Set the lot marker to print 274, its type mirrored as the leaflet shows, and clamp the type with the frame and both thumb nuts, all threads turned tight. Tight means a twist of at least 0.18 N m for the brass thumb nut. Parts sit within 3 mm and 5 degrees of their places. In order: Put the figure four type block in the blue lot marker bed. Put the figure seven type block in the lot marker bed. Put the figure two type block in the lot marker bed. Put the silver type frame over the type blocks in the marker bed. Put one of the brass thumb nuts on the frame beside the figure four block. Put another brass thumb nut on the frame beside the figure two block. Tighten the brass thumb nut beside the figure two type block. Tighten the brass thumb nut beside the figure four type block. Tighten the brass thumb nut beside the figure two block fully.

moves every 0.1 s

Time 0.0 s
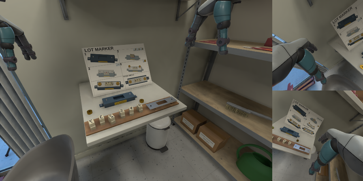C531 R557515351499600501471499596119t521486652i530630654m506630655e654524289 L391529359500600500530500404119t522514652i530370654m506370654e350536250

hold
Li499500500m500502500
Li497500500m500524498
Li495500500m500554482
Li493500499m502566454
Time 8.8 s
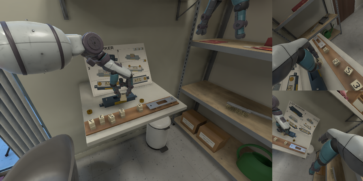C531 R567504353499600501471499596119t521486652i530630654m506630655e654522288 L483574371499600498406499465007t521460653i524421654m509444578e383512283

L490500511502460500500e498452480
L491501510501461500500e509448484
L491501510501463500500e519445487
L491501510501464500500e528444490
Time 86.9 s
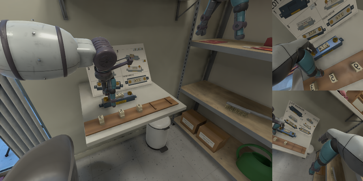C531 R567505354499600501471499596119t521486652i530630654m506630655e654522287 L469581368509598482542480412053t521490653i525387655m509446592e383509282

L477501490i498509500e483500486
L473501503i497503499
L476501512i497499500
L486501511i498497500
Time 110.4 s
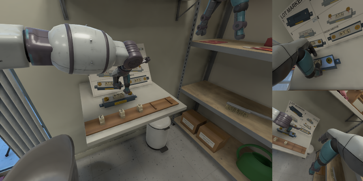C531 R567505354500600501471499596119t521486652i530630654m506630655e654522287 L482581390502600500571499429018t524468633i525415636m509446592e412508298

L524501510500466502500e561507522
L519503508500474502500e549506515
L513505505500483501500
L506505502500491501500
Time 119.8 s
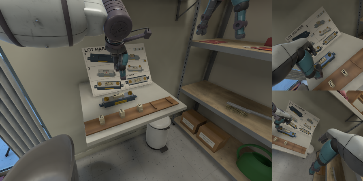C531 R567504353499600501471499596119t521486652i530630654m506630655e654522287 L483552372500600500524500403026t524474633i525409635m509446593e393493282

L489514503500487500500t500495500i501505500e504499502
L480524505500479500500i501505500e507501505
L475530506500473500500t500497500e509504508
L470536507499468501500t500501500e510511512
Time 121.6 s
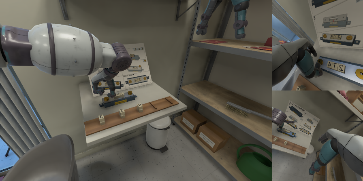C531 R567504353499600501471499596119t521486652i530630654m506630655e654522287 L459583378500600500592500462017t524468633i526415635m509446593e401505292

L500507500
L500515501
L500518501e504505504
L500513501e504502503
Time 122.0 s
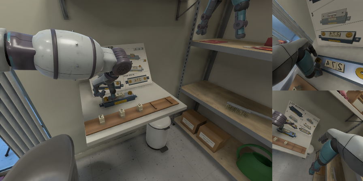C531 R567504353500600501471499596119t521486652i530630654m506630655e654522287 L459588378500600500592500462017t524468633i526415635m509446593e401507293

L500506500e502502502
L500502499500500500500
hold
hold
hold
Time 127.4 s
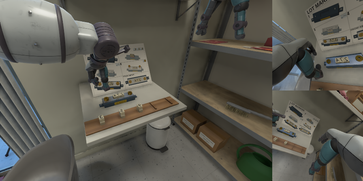C531 R567505354499600501471499596119t521486652i530630654m506630655e654522287 L456566371500600500575501433026t524474634i525409635m509446593e388494279

L492470469e484483477
L493475473
L494482479
L495486485
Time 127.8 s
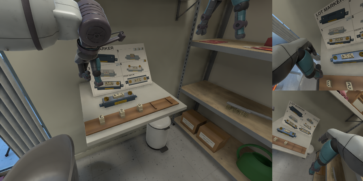C531 R567504353499600501471499596119t521486652i530630654m506630655e654522287 L453553359500600501575501433026t524474634i525409635m509446593e382488271

L497492491
hold
L500500499
hold
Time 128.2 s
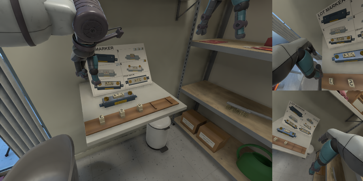C531 R567504353499600501471499596119t521486652i530630654m506630655e654522287 L452551356500600500575500433026t524474634i525409635m509446593e381487269

hold
hold
hold
hold
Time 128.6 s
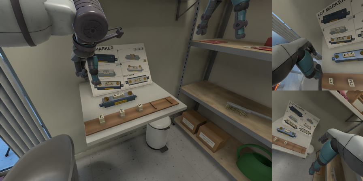C531 R567504353499600501471499596119t521486652i530630654m506630655e654522287 L452551356500600500575500433026t524474634i525409635m509446593e381487269

hold
hold
hold
hold
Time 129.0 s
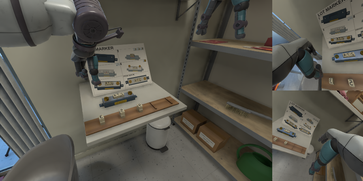C531 R567504353499600501471499596119t521486652i530630654m506630655e654522287 L452551356500600500575500433026t524474634i525409635m509446593e381487269

done
